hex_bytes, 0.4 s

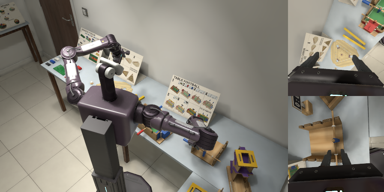R 351 1333 929, 38 93 1, -62 26 -74, 30. L -194 1015 1488, 16 91 39, -26 42 -87, 110. Base. Camera 1446, -1 68 74, 100 2 0

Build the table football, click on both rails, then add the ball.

7F17F4A0C80E7E3810B968017FF801800800800000800800800
